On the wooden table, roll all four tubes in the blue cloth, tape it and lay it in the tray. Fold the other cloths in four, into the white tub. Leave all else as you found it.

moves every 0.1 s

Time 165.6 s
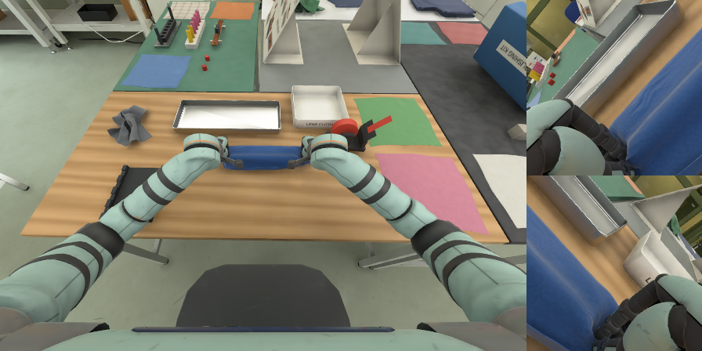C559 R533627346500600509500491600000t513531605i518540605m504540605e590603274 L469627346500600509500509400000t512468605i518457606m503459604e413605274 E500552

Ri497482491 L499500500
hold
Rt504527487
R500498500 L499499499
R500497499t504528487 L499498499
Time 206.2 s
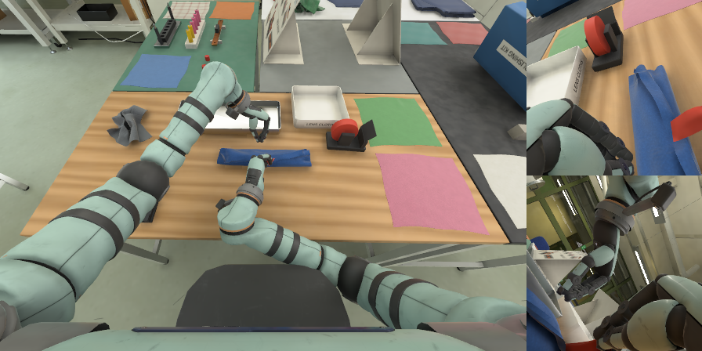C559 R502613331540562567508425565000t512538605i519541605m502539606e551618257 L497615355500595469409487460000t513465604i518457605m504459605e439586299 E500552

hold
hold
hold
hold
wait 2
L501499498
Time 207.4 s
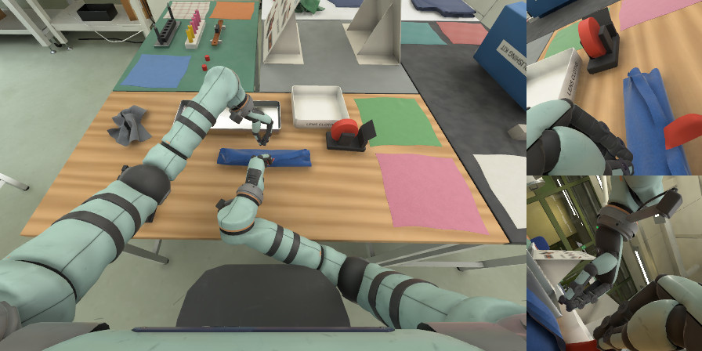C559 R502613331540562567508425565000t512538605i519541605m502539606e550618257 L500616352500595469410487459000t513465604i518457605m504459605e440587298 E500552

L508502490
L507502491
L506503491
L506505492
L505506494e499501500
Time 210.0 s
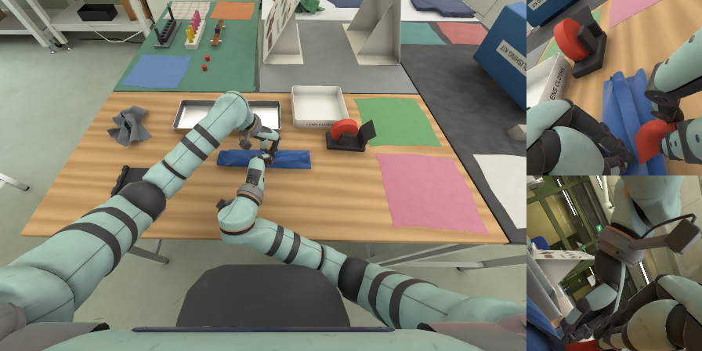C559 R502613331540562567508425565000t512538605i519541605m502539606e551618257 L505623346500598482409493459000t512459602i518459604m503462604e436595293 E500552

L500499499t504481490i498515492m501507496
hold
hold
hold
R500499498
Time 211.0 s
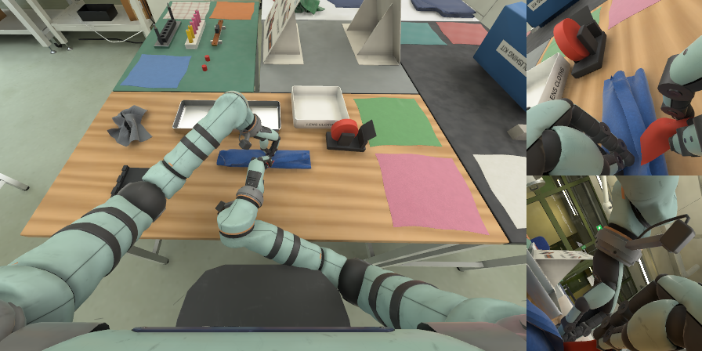C559 R502613329540563567508425565000t512538605i519541605m502539606e551619256 L505624346500598482409493459000t511457601i518460604m503462604e436595293 E500552

R500497494
R500498494
R500498494
R500498494
R500498495
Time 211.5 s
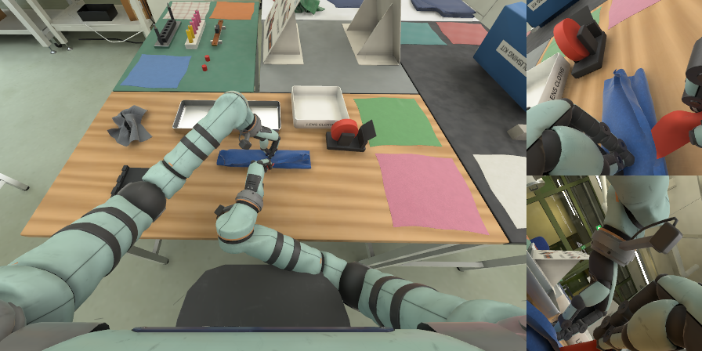C559 R502612326540562567508425565000t512538605i519541605m502539606e550619254 L505624346500598482409493459000t511457601i518460604m503462604e436595293 E500552

R500498496
hold
R500499498
hold
hold
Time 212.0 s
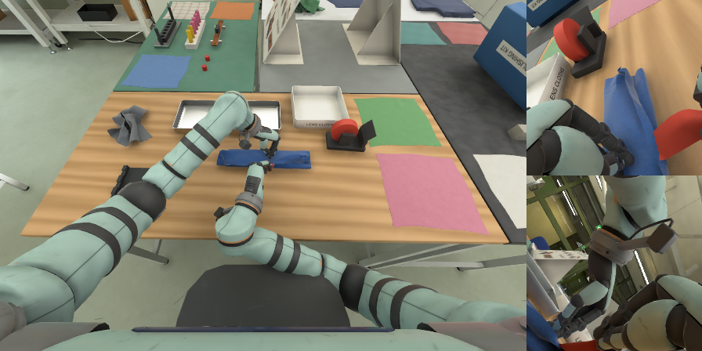C559 R501612325540562567508425565000t512538605i519541605m502539606e550619254 L505624346500598482409493459000t511457601i518460604m503462604e436595293 E500552

hold
R500498499
hold
R500498498 L500500499
R500497497
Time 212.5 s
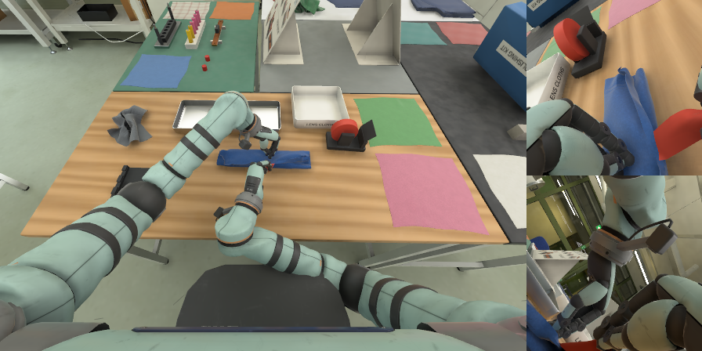C559 R501612325540562567508425565000t512538605i519541605m502539606e550619254 L505624346500598482409493459000t511457601i518460604m503463604e436595293 E500552

R500497497
hold
L500500499
R501499499
hold
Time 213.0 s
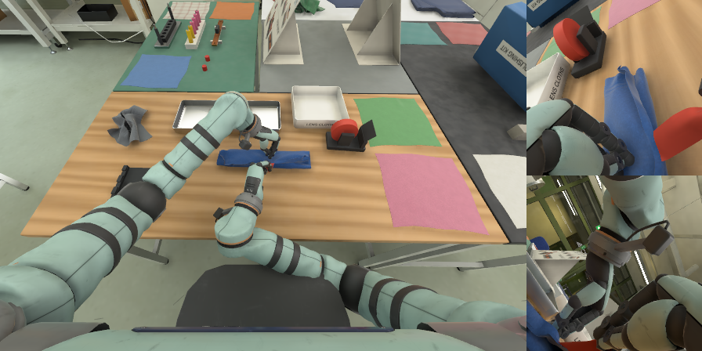C559 R501612325540562567508425565000t512538605i519541605m502539606e550619253 L505624346500598482409493459000t511457601i518460604m503463604e436595293 E500552

hold
hold
R500498499
R500498498
R500497497
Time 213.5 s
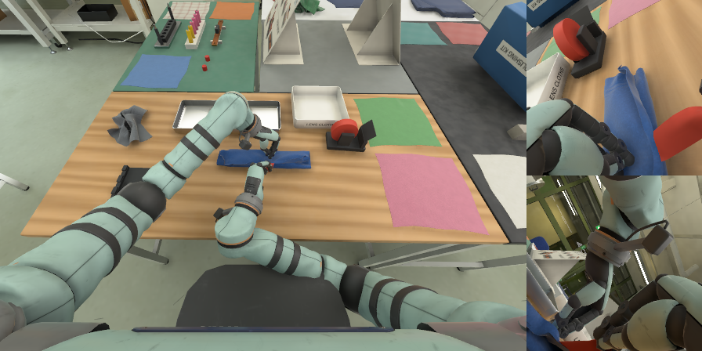C559 R501612324540562567508425565000t512538605i519541605m502539606e550619253 L505624346500598483409493459000t511457601i518460604m503463604e436595293 E500552

R500497497
R500497496
R500496496
R500496496
R500497496
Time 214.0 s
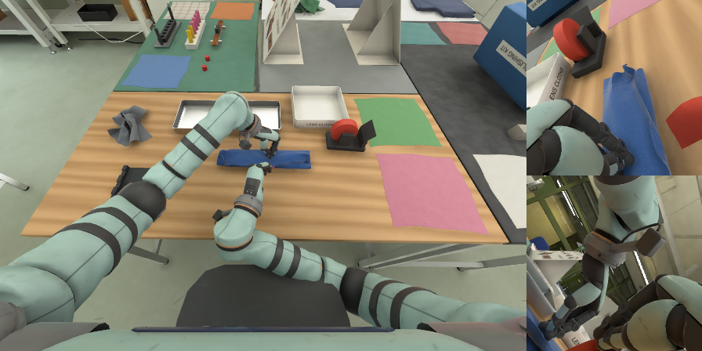C559 R501611323540562567508425565000t512538605i519541605m502539606e550620252 L505624346500598483409493459000t511457601i518460604m503463604e436595293 E500552

R500497497
R500497497
hold
hold
R500498499
hold
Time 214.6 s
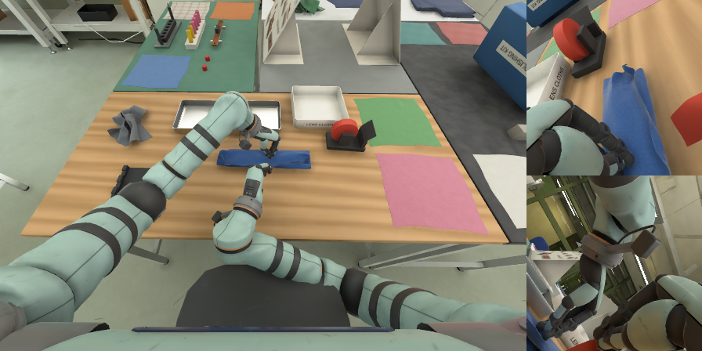C559 R501610322540562567508425565000t512538605i519541605m502539606e550620252 L505624346500598483409493459000t511457601i518460604m503463604e436595293 E500552

hold
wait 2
L500500500
L500500502
L500500503
L500500504
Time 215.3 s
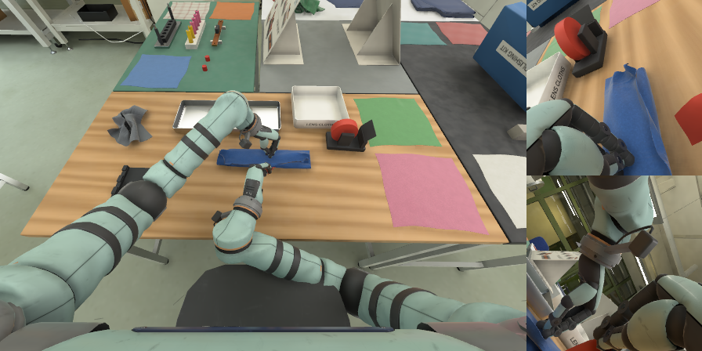C559 R501610322540562567508425565000t512538605i519541605m502539606e550620252 L505624347500598482409493459000t511457601i518460604m503463604e436595293 E500552

L500499505
L500499505
L500499504
L500499504
L500499504
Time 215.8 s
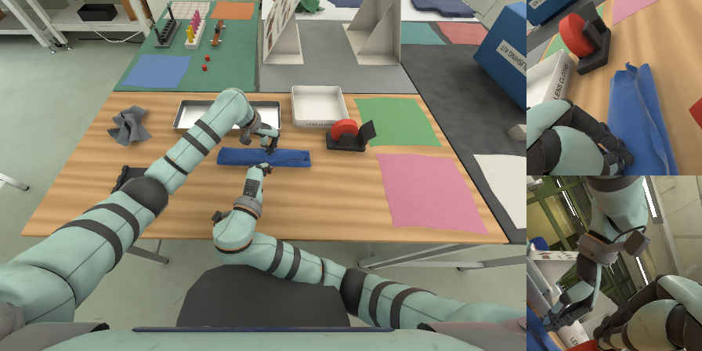C559 R501610322540562567508425565000t512538605i519541605m502539606e550620252 L505624350500598482409493459000t511456601i518460604m503463604e437593294 E500552

L500499503
L500499502
hold
L501499500
hold
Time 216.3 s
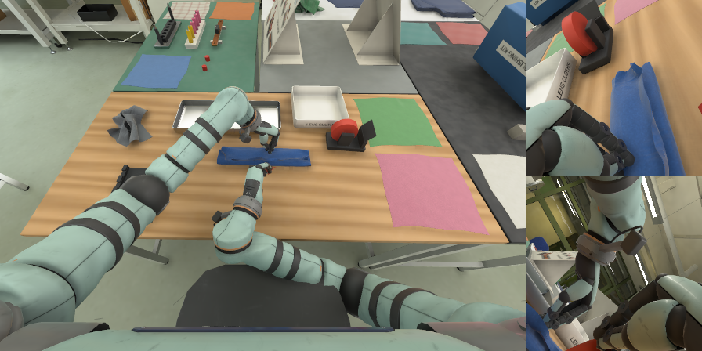C559 R501610322540562567508425565000t512538605i519541605m502539606e550620252 L505624351500598482409493459000t511456601i518460604m503463604e438592295 E500552

L500499500
hold
L500499499
hold
hold
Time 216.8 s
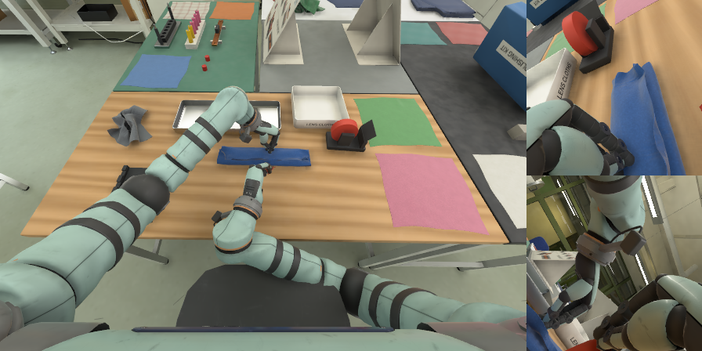C559 R501610322540562567508425565000t512538605i519541605m502539606e550620252 L505624351500598482409493459000t511456601i518460604m503463604e438592295 E500552

hold
hold
L500499500
L500499502
L500499503
L500499504
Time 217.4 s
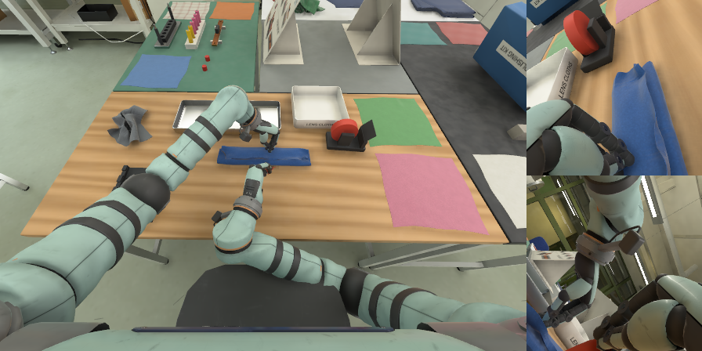C559 R501610322540562567508425565000t512538605i519541605m502539606e550620252 L505624352500598482409493459000t511456601i518460604m503463604e439591296 E500552

L500500505
L500500505
L500500504
L500499503
L500499502e499496504
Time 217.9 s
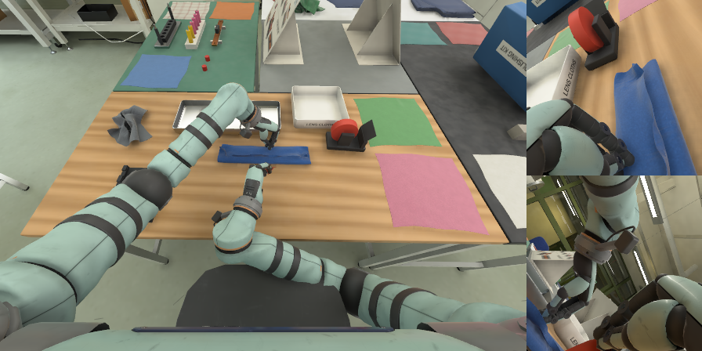C559 R501610322540562567508425565000t512538605i519541605m502539606e550620252 L505624355500598482409493459000t511456601i518460604m503463604e440590297 E500552

Le497495504
L500499500
hold
hold
hold
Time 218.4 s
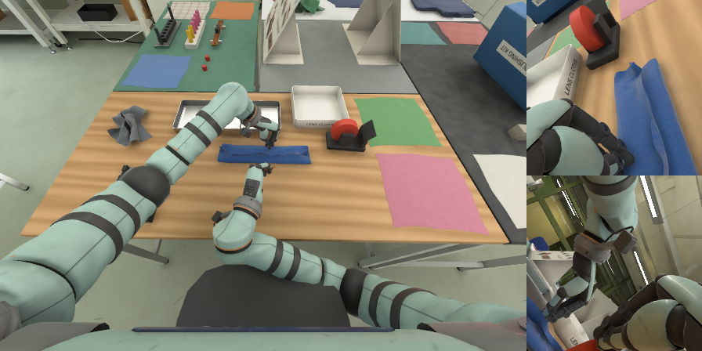C559 R501610322540562567508425565000t512538605i519541605m502539606e550620252 L505624356500598482409493459000t511456601i518460604m503463604e439588298 E500552

hold
L500498499
R501497499 L500496499
R501494500 L498493499
R501493501501500501500 L497490499
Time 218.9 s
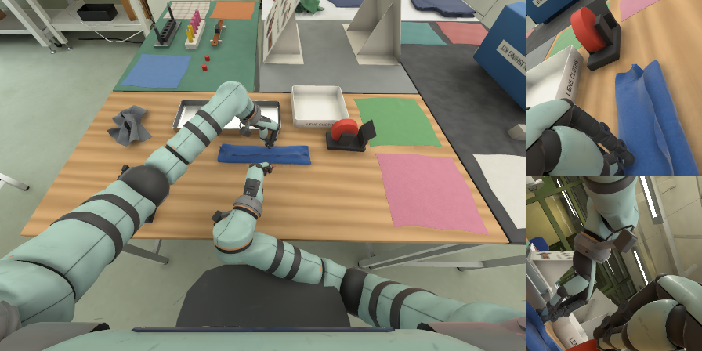C559 R501609322540562567508425565000t512538605i519541605m502539606e550620252 L504623356500598482409493459000t511456601i518460604m503463604e439588298 E500552

R502493502502501504500e500499505 L495491498500501495500
R503494503503502507500 L493494497500503490500
R502495503503502509500 L492497497500505488500m501504496
R502496504504502510500 L492499497500505487500t503491495i499509496m501502498
R503496504504502511500e501499504 L492499497500504487500t501498499i500504499m501500499
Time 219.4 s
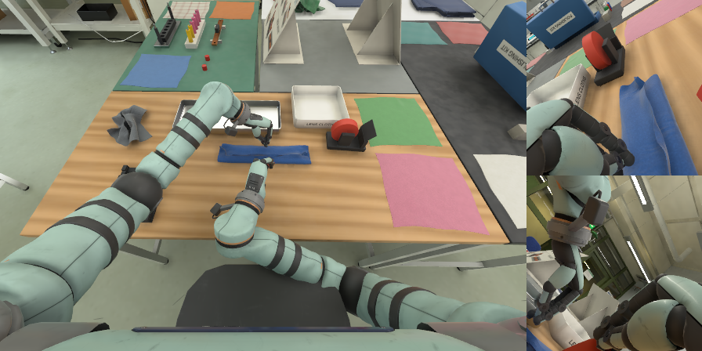C559 R502606324533564570520423561000t512539605i519541605m502539606e549620252 L501620355516597482407509464000t512455600i519461604m502462604e434591295 E500552

R503496504504502511500e503498508 L492499497500504487500t500507502i499498502m501498501
R503496504504502510500e501499505 L491499497500505487500i498496502
R504496505504502510500e500500501 L492499497500505487500
R503496505504502510500m502493496e499500499 L492500497500505487500i500501500
R503496504504502510500e498499499 L492500497500504487500t499505501i501500500
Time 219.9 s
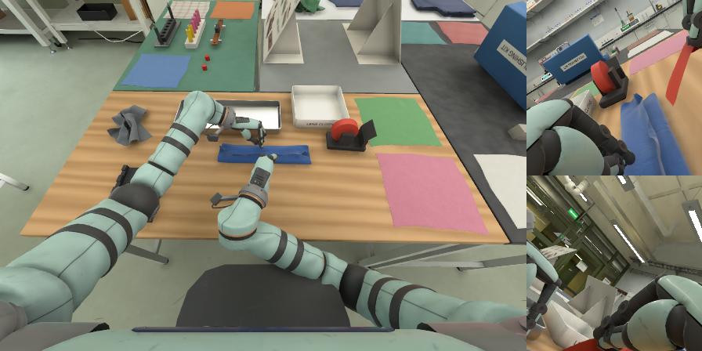C559 R503605327523564573537425554000t512539605i519541605m502539606e550619254 L497620354538590479409532473000t512457600i519459605m503461604e432596292 E500552

R503497504504502509500e499499502 L493500496500504488500t498506501
R503497506504502508500e501499506 L495501495501504490500
R502498509e501497510 L497503493i500499500
R502498511e502496513 L499505490i501498500m500498501
R501498511e501496511 L500503489499500500500t497506501i501498501
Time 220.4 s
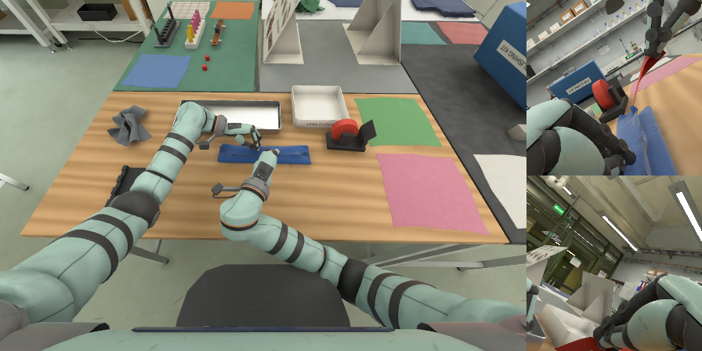C559 R504604332518563576547427549000t512540604i519541605m502539606e550618257 L495622351549584478414545477000t512457599i520460605m503462604e431599288 E500552

R501498509e500497508 L501501488
R501498506e500498506 L501499490i501498501
R500499505 L500499492t498502500i500502499m500502500
R500499503 L500499494t500492497i498508496m500505498
R501499501 L501499496t501484493i497514494m501507497
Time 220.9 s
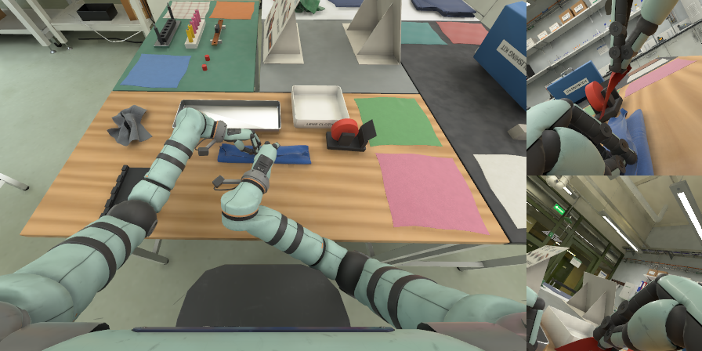C559 R504604336518563576547427549000t512540604i519541605m502539606e550617260 L495623346550584477414545477000t512458599i521461604m503463604e429602285 E500552

Li497511495
Lt502486494i498510495
Li501513493m502507496
Lt506487494i502514493
hold
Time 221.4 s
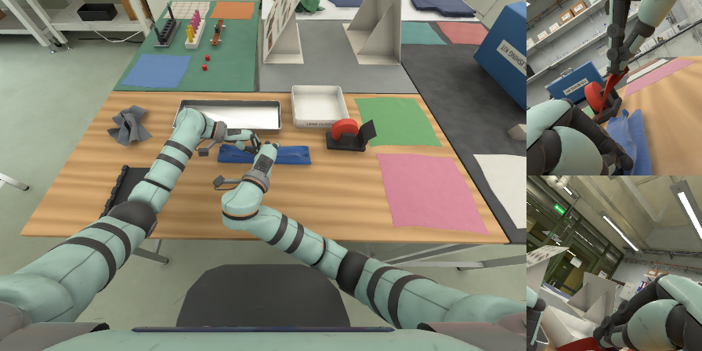C559 R504604336518563576547427549000t512540604i519540605m502539606e550617260 L495623346550584477414545477000t510453599i516464603m502461605e429602285 E500552

hold
Lt505487494i499511494
hold
Li499511494m502508495
hold
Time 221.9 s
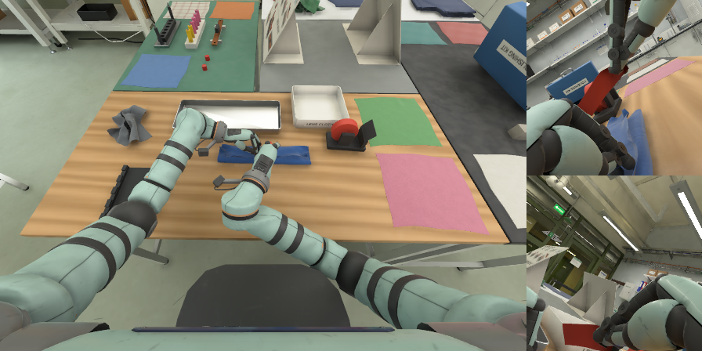C559 R504604336518563576547427549000t512542604i519539604m502539606e550617260 L495623346550584477414545477000t511453600i518463603m503462605e429602285 E500552

Lt504487493
hold
hold
hold
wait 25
R500498500499500500500
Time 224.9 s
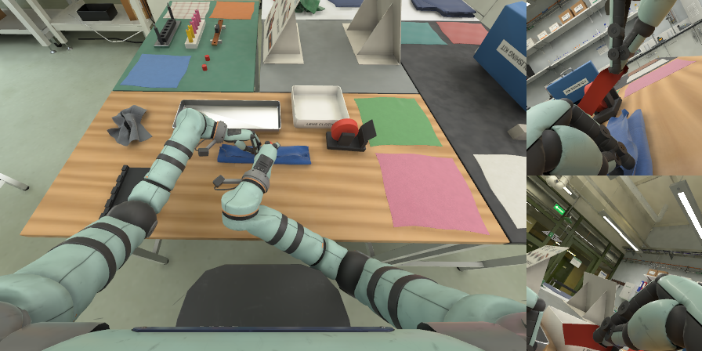C559 R504604336518563576547427550000t512542604i519539604m502539606e550617260 L495623346550584477414545477000t511452600i518463603m502462605e429602285 E500552

R500498500499499498500
R501499501498498496500
R501499501497498494500
R500498502496497492500
R500499502495497492500
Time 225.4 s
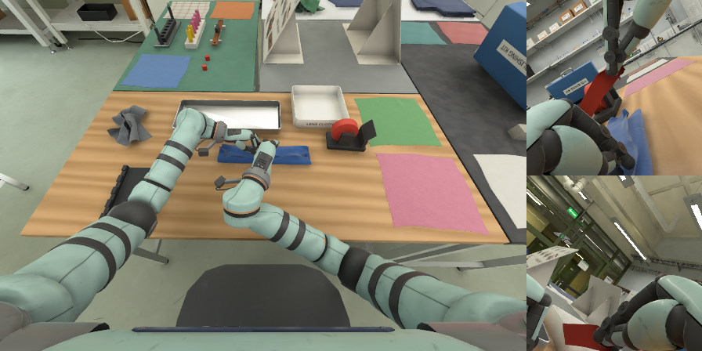C559 R504604337522565573537425556000t512542604i519539604m502539606e551616262 L495623346550584477414545477000t511452600i518463603m502462605e429602285 E500552

R501499502495497492500
R501499502495497491500
R501499502495496491500
R500499502495496491500
R500499502496497491500e505495510
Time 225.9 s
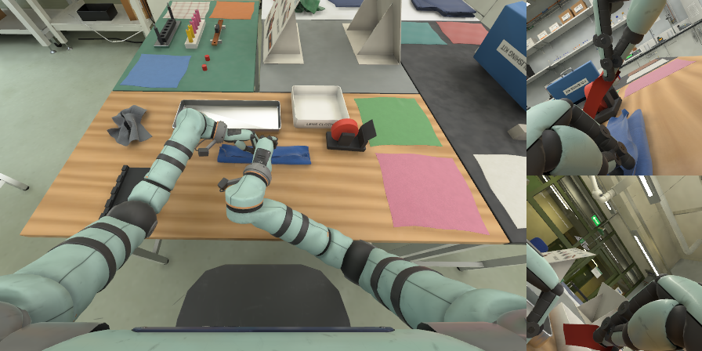C559 R505605339529568568520426565000t512542604i519539604m502540606e553615265 L495623346550584477414545477000t511452600i518463603m502462605e429602285 E500552

R500499503496497492500
R500499503495497492500
R501499502495497491500
R501499501495496491500
R500499501495496492500
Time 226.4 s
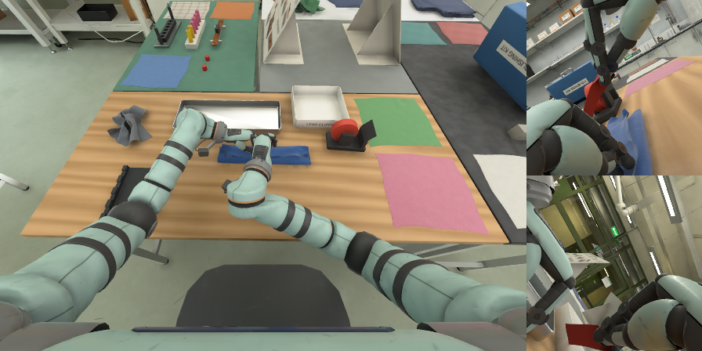C559 R505605340536568564504431572000t512542604i519539604m502539606e555613270 L495623346550584477414545477000t511452600i518463603m502462605e429602285 E500552

R500499502495497492500
R500499502495497491500
R500499502496497491500
R500500502496497492500
R501502502497498495500
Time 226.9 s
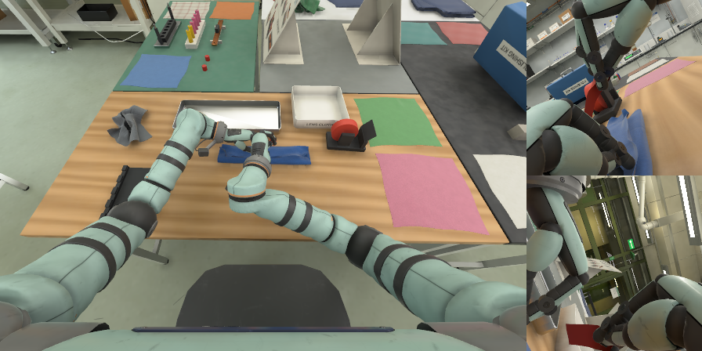C559 R505606342543567560489438578000t512542604i519539604m502539606e556611273 L495623346550584477414545477000t511452600i518463603m502462605e429602285 E500552

R501503503498499498500
R501503503499499499500
R501504502
R500503501e503498505
R500501500e502498505
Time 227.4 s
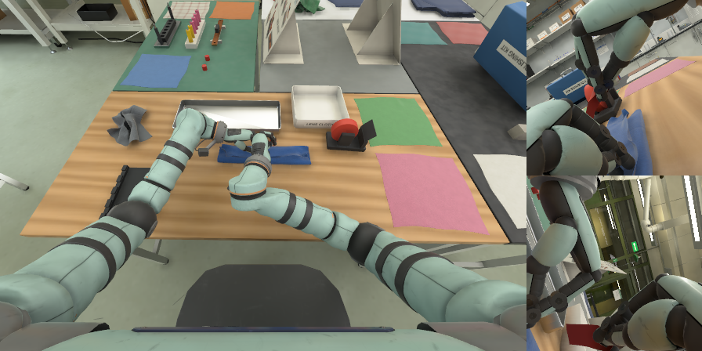C559 R505608343544568560487439578000t512542604i519539604m502539606e557610274 L495623346550584477414545477000t511452600i518463603m502462605e429602285 E500552

Re500499502
hold
hold
hold
hold
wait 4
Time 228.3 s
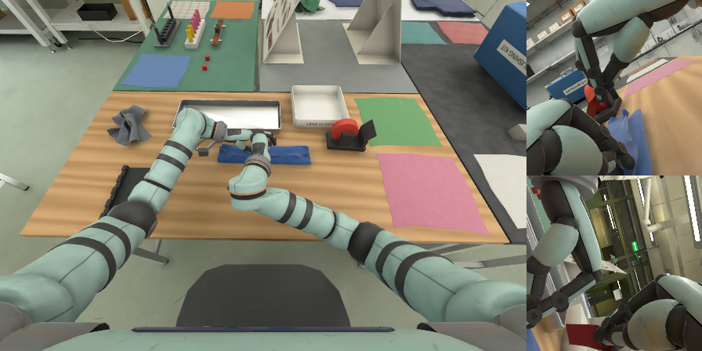C559 R505608343543568559487439578000t512542604i519539604m502539606e557610274 L495623346550584477414545477000t511452600i518463603m502462605e429602285 E500552

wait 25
R500500499
R500502498
R500503497
R500504497
R500505496
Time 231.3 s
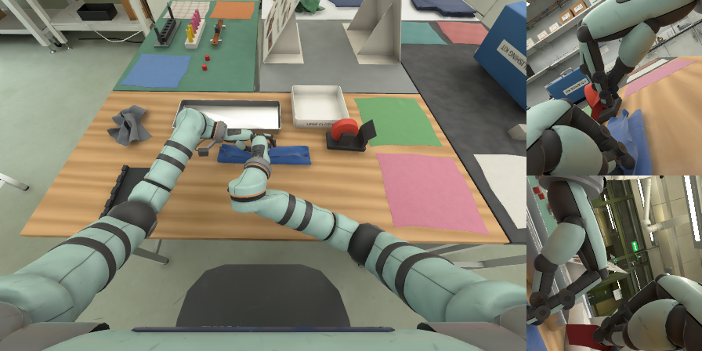C559 R505610343543568560487439578000t512542604i519539604m502539606e558611273 L495623346550584477414545477000t511452600i518463603m502462605e429602285 E500552

R500506497
R500506498
R500505499
R500504499
R500503499
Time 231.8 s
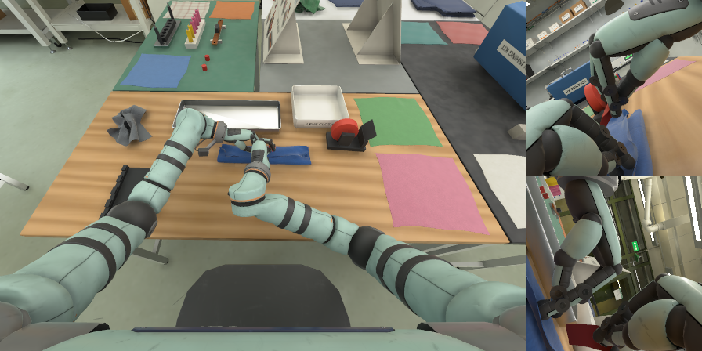C559 R505614342543568560487439578000t512542604i519539604m502539606e558612272 L495623346550584477414545477000t511452600i518463603m502462605e429602285 E500552

R501503499
hold
R500500499
hold
hold
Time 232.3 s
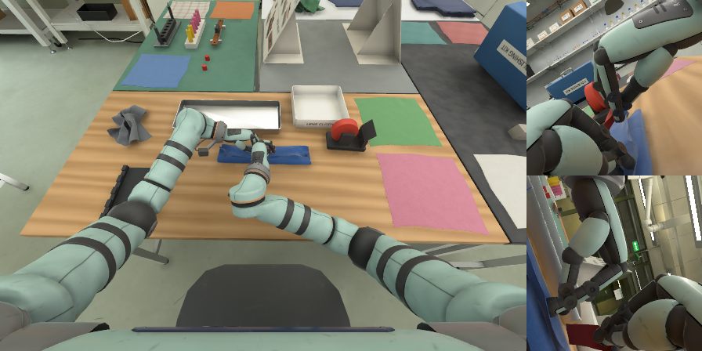C559 R505615342543568560487439578000t512542604i519539604m502539606e558612272 L495623346550584477414545477000t511452600i518463603m502462605e429602285 E500552

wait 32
R501499499
R501500499
R500501498
R500502498
R501502498
R502502498
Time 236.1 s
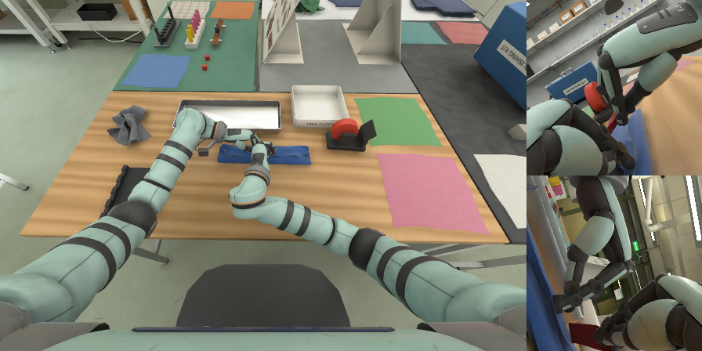C559 R505616342543568560487439578000t512542604i519539604m502539606e558612271 L495623346550584477414545477000t511452600i518463603m502462605e429602285 E500552

R502502497
R501502497
R501502497
R502503497
R502503497
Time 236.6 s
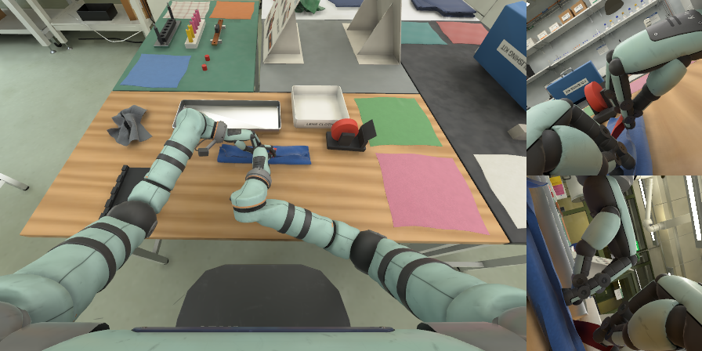C559 R505619341543568560487439578000t512542604i519539604m502539606e559613270 L495623346550584477414545477000t511452600i518463603m502462605e429602285 E500552

R502502497
R502502498
R502502498
R502502498
R501501498
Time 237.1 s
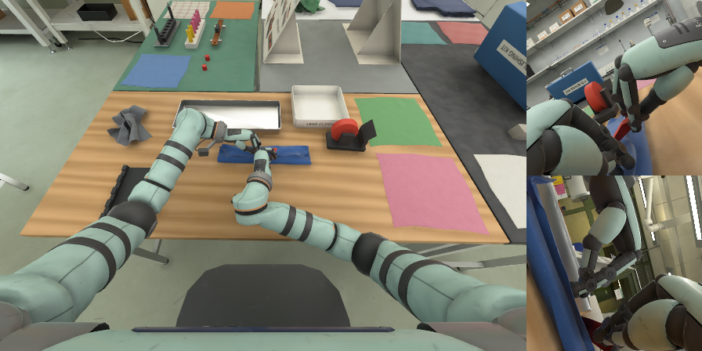C559 R506620340543568560487439578000t512543604i519539604m502539606e560614269 L495623346550584477414545477000t511452600i518463603m502462605e429602285 E500552

R501500498
hold
hold
hold
hold
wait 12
